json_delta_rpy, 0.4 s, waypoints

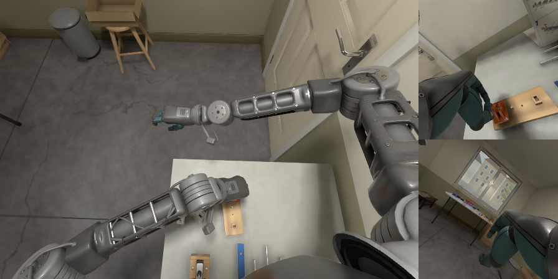R 538 -32 119, 34 46 -82, 48 67 57, 24, tips 15 20 124, 15 74 125, 7 43 74, -10 40 66. L 221 -125 75, 0 0 -100, 24 97 0, 0, tips 18 -40 106, 19 -52 108, 6 -43 74, -10 -40 66. Base. Camera 208 -28 729, 31 -18 -93, -50 -87 0

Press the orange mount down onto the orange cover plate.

{"right": {"position": {"x": -0.1, "y": 0.2, "z": 0.0}, "thumb": {"thumb_x": 0.1, "thumb_y": -0.2, "thumb_z": 0.0}, "index": {"index_x": 0.0, "index_y": 0.1, "index_z": 0.0}, "middle": {"middle_x": 0.0, "middle_y": 0.0, "middle_z": 0.1}, "ring": {"ring_x": 0.0, "ring_y": 0.0, "ring_z": 0.2}}, "left": {"position": {"x": 1.0, "y": -0.8, "z": -2.9}, "rotation": {"roll": -0.7, "pitch": -0.2, "yaw": 0.0}, "thumb": {"thumb_x": 0.0, "thumb_y": -2.2, "thumb_z": -1.0}, "index": {"index_x": 0.9, "index_y": 3.7, "index_z": -1.7}, "middle": {"middle_x": 0.0, "middle_y": 0.0, "middle_z": -3.0}, "ring": {"ring_x": 0.0, "ring_y": 0.0, "ring_z": -3.0}}}
